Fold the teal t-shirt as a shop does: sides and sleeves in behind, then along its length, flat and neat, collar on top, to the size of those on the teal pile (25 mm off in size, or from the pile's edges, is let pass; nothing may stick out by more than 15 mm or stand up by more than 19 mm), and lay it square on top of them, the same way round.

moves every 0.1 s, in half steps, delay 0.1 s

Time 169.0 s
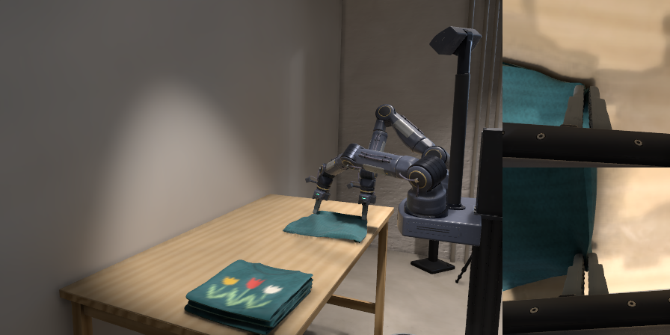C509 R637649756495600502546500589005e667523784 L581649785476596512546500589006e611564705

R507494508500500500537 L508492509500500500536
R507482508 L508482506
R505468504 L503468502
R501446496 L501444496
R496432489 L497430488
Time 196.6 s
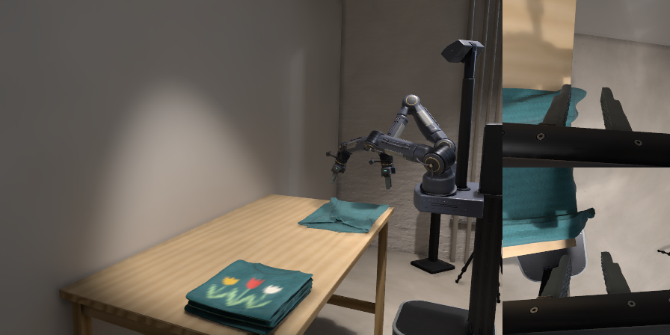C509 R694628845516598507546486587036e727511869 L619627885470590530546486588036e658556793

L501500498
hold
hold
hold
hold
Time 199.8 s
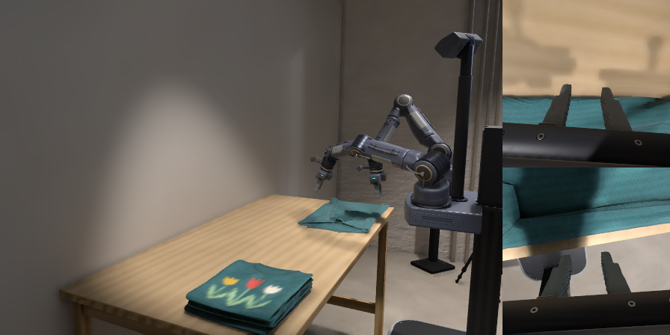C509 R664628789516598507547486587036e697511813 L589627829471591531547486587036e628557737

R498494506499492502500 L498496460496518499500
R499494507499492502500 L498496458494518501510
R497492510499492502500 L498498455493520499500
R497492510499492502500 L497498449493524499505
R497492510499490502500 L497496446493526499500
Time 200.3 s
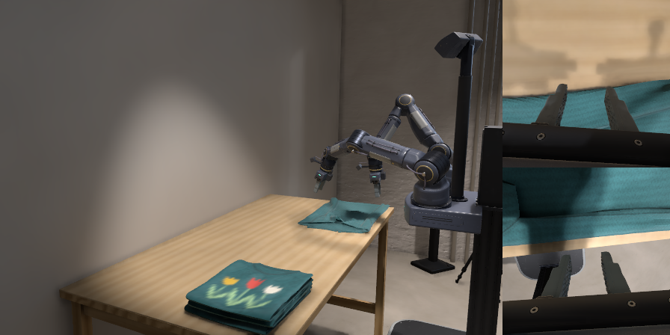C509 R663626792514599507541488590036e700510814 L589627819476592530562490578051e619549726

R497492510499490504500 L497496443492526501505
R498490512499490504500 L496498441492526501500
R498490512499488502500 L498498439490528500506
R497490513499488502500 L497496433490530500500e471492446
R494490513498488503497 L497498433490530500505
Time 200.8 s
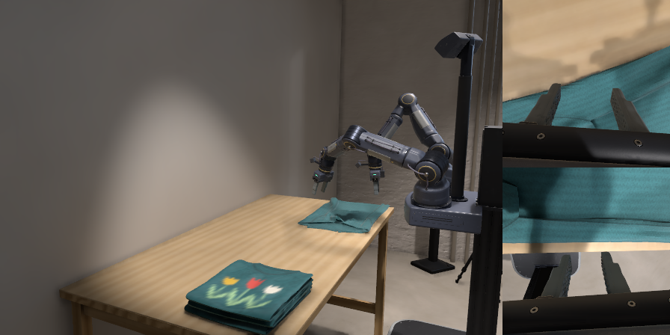C509 R662625795512599507533490594036e704509815 L587627805482594529578496563062e613545716

R496488515498488503500 L495498429490532500500
R496490515498488503500 L495496432490532500506
R496490515498486503500 L497496431490532500500
R496490515498486503500 L497498431490532500506
R496490515498488503500 L495498429489532501500
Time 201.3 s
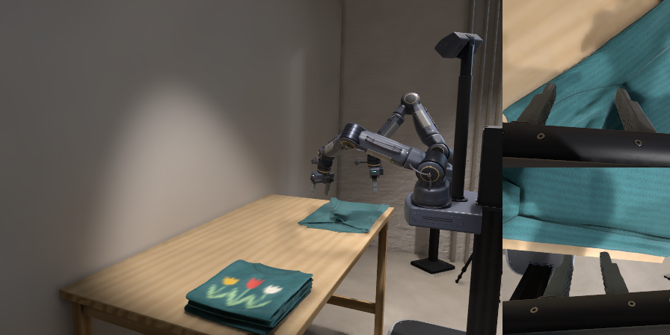C509 R661622799508600505522493597033e708509816 L586626787490596524593501537073e608542701

R496490515498488503500 L495498429489532501505e488498452
R496488515498486503500 L495498429490532500500e487502449
R497488513499488502500 L495498429490532500506e490500451
R497490513499488502500 L495498429488532498500
R497490513498488503500 L496496435490530500505
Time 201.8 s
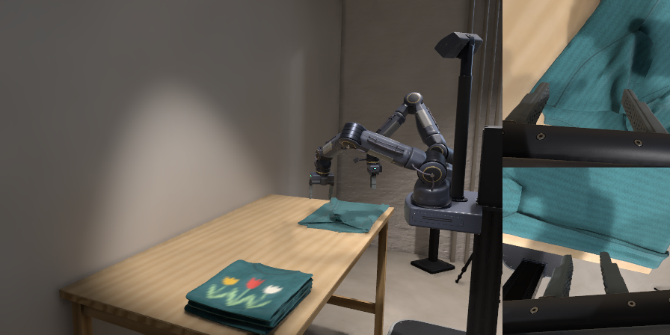C509 R659620803506600504510496599033e712508817 L584626769495598517600503508090e604540687

R497490516498488503500 L496496435490530500500
R497490516499488504497 L496498435490530500505
R497492513500488503500 L494498437490528500500
R497492510499488502500 L496498441492526501504
R497492510498490503500 L497496446492524501500
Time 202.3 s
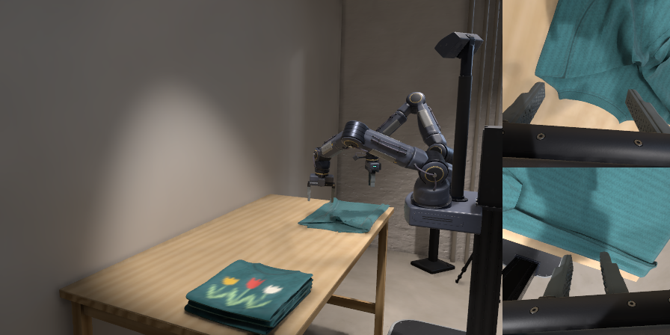C509 R658617807502600503498497600030e716508818 L582626750499600508597502478104e605537675

R498490512498492503500 L497498446492524501503e501500467
R500492510499492502500 L498496452493522499500
R498492509499492502500 L498498455493520499503
R499494507499492502500 L496498461494518501500
R501494506499494502500 L498498468494514501500
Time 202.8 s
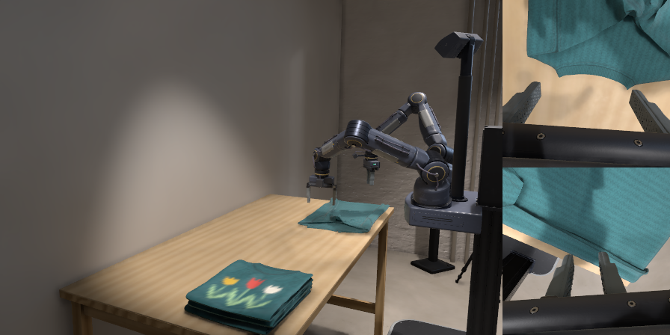C509 R657615810501600501491499600030e718508818 L581625739500600502591501460110e605537668

R500496503 L501498480497508500500
hold
L501498498
hold
L503504500
L511532506
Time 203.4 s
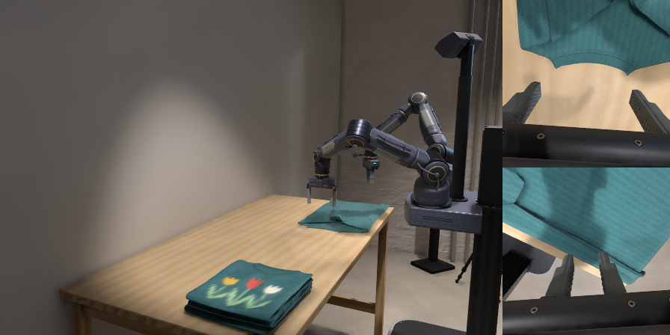C509 R657615811500600500488500599030e719508818 L581625734500600500588500453110e606536666

L518564512
L526582518e480544528
L527584521e481548531
L525576517e483546527
L517564511e487542523
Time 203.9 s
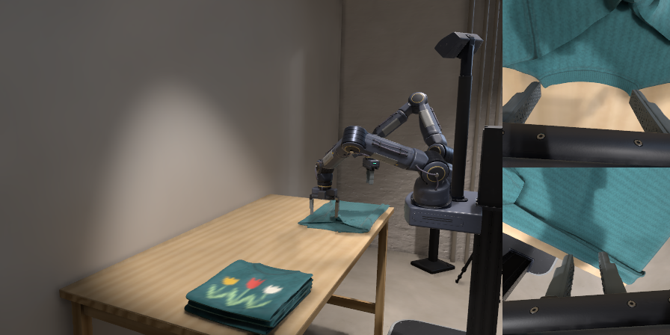C509 R657615811500600500488500599030e719508818 L585641738500600500588500453110e602544671

L511550506
L503536502
L501522498
L501516496
L494508488
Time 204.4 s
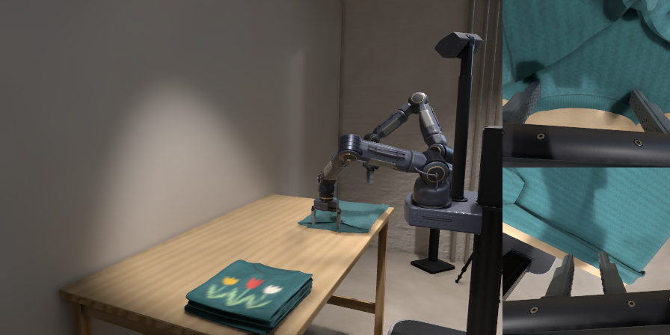C509 R657615811500600500488500599030e719508818 L588654740500600500588500453110e600552675

L490504477
L485504468
L483504463
L481504459
L479504455
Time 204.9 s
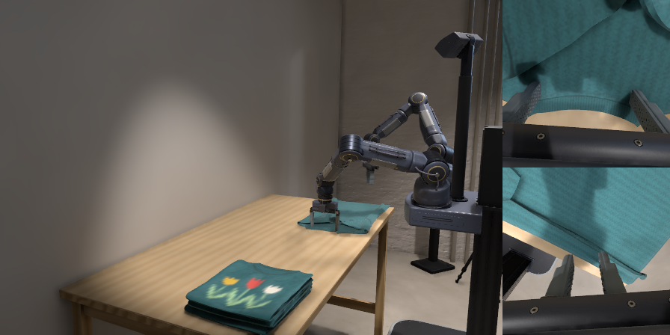C509 R657615811500600500488500599030e719508818 L585654735500600501588500453110e600551672

L478504451e502504466
L477504448e503502464
L477504448e504502463
L476504447e505502465
L474504446e506502464
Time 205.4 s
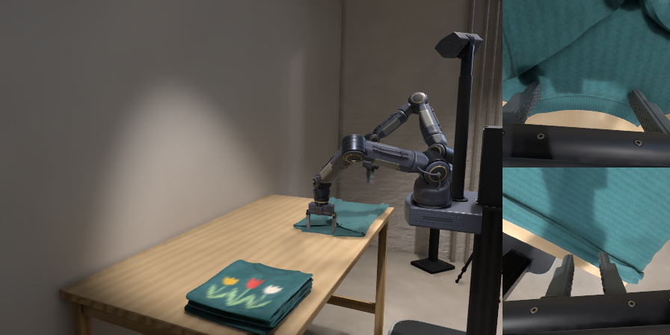C509 R657615811500600500488500599030e719508818 L578654723500600501588500453110e601551661

L475504444e506502467
L474504446e506504467
L474504446
L476504447
L476504450
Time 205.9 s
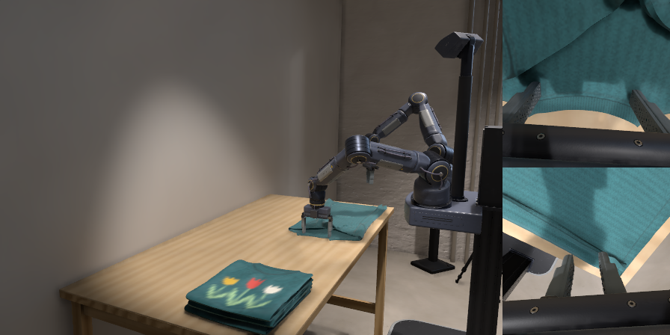C509 R657615811500600500488500599030e719508818 L572654711500600501588500453110e602551654

L478504451
L479504455
L481504457
L483504461
L485504465
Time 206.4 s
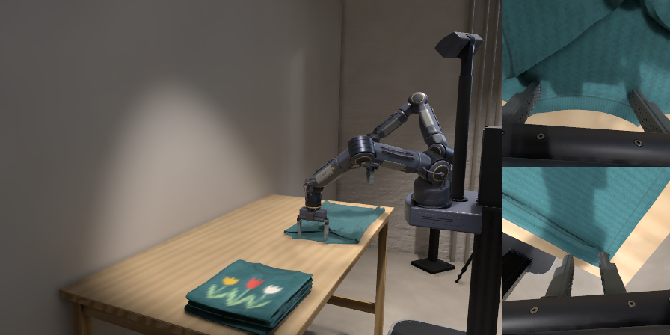C509 R657615811500600500488500599030e719508818 L566654700500600501588500453110e604551648

L488502470
L493498479
L498488490
L501464498e508482493
L505440504499502502490e513470490
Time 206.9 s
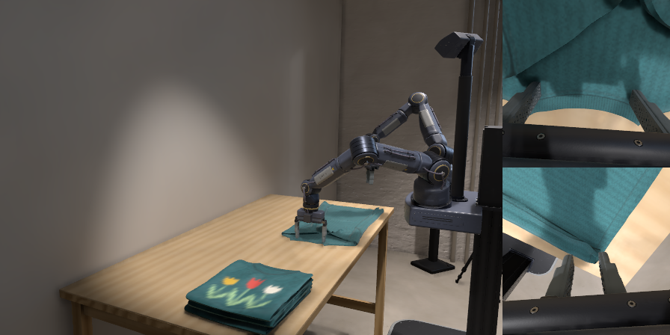C509 R657615811500600500488500599030e719508818 L564654694500600500589500453110e606550645

L512430504500502500493e516458493
L517426508500500500485e518452497
L519424508e521452496
L519426508500500500480
L519426508
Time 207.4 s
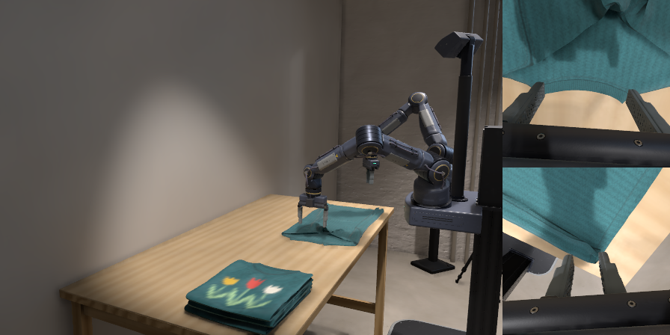C509 R657615811500600500488500599030e719508818 L566636696500600500588500453100e610539643

L521426509500500500491
L519426508
L519430508
L513456503
hold
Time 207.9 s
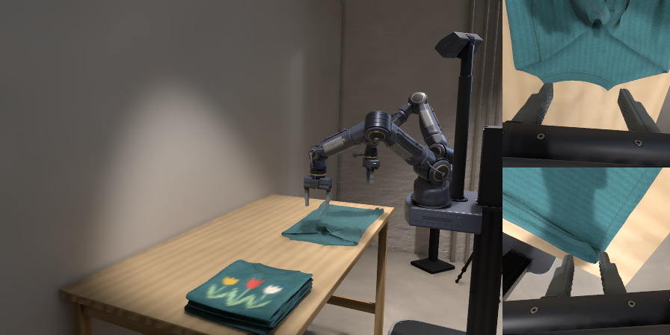C509 R657615811500600500488500599030e719508818 L571615698499600500588501453080e618526642

hold
hold
R497500498498502499500 L511502509500492500497
R491502495497506498503 L519506521500486500494e494504508
R487504494495510496500 L524508527500480500500
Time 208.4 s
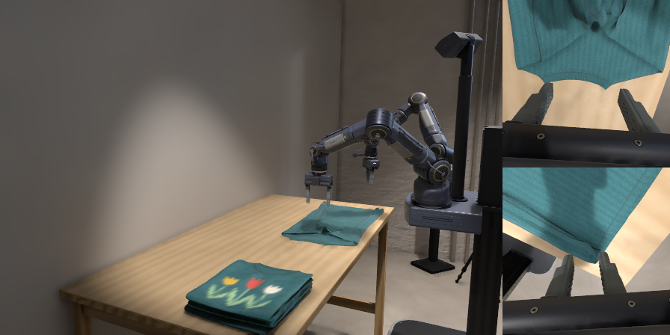C509 R657615811500600500488500599030e718508819 L572615699499600500589501455080e618525643

R483506492494512495500 L529510528500478500490
R481506492493514497500 L532510531500476500500
R479506491493514497500 L534510535500472500495
R476506491492514494500 L537512540500470500500
R476506491492516494504 L537512540500470500495
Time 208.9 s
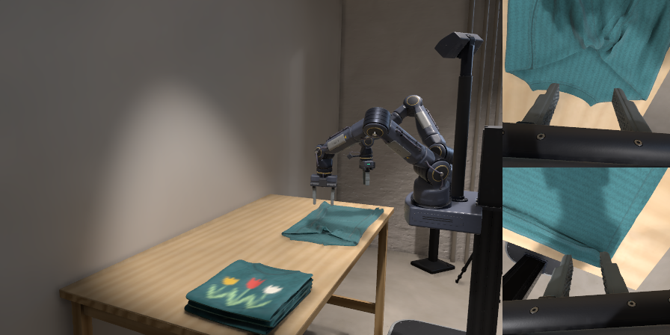C509 R651617809504600493501507600033e711513822 L580619708500600500597500478065e617524649

R475506490491516495500 L540514542501468498500
R475506490491516495500 L540514542501468498494
R473508489489518494500 L542514544500466500500e487504533
R472508490491518493503e470530515 L541514545500466500495
R470506489491518493500 L542514547500466500500
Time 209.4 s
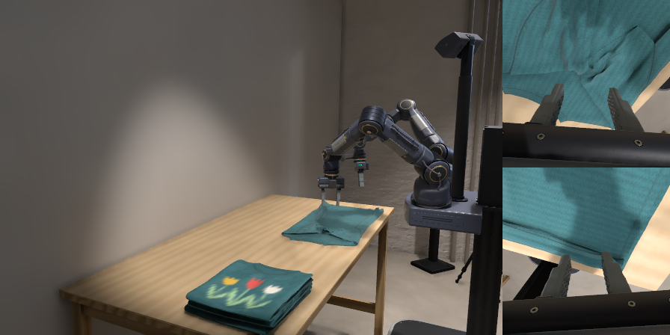C509 R644619807508598484515514598037e705518824 L589622718500600500600500504054e615523655

R473506489491516495500 L542514544500466500496
R475506490491516495500 L540514542502468501500
R475506490491516495503 L540514540502468501495
R476506488492516494500 L537512540500470500500
R478506490494514495500 L536512539500472500497
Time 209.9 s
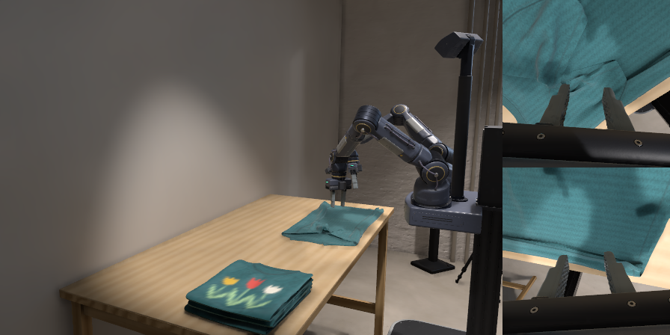C509 R636621804511596474533522592043e697526826 L601627731499600500593501537040e613523669

R479504491493514497500 L532510533501474498500
R481502492493512497500 L530510529501476498497
R483504492495510496500 L526508526500480500500
R485504493497508498503 L521506522500484500500
R492502494497506498500 L513502513500490500500
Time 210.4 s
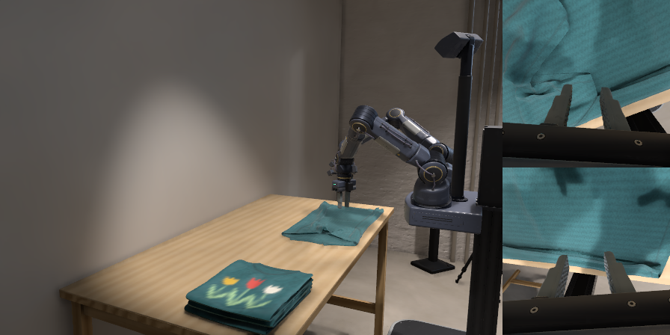C509 R631622802511594468543525587043e693529826 L608630739500600500584500555034e612523676

R498498499
hold
hold
hold
hold
B500504500
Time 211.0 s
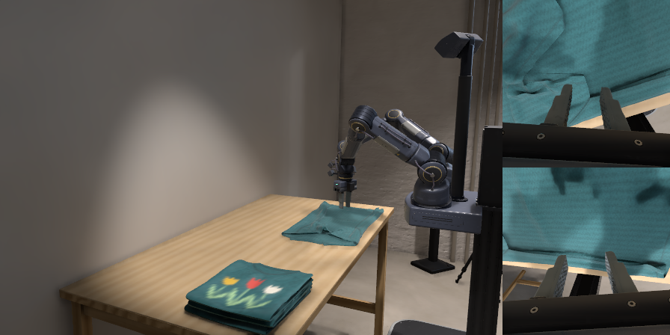C509 R629622802512593466546526585046e692530827 L609630741500600500581500558034e612523678

B500515500
B500531500
B501545501
L499500492 B501554501
Le496508499 B501557501
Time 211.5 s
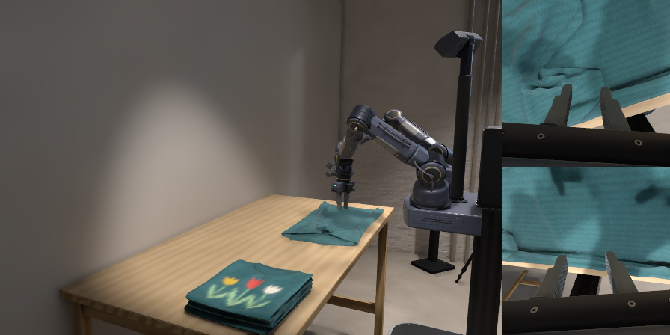C509 R624622792511593466545526585046e686530816 L604630731500600499581500558034e607523668

B501554501
B501545501
B500533500
B500517500
hold
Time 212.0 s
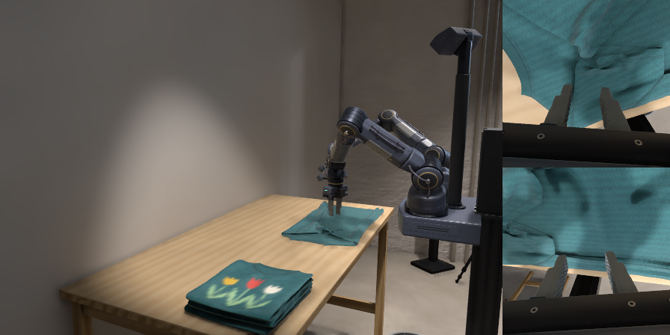C509 R611622769512593466545525586046e674530794 L591630707500600500581500559034e594524645

hold
hold
hold
hold
hold
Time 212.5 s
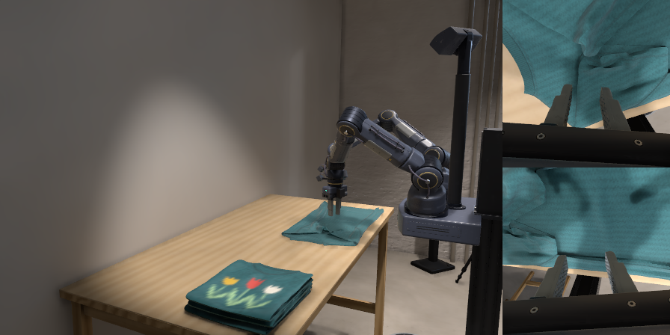C509 R611622768512593466545526585046e673530793 L591630707500600500581500559034e594524644

hold
L504522501
L507544503
L509554505
L506552505
